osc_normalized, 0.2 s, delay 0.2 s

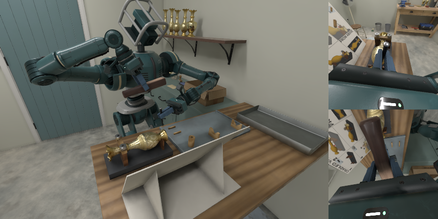R 340 -210 1158, 27 39 -88, -95 23 -19, 38. L 383 -148 1013, -11 -95 -29, -97 17 -19, 8. Base. Camera 861 -568 1379, -65 60 -46, 67 74 2

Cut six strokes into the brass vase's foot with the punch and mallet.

[0.051, -0.009, 0.020, -0.100, 0.073, -0.009, 0.98, 0.039, -0.007, -0.022, -0.003, 0.063, 0.001, 0.99, 0.000, 0.000, 0.000]
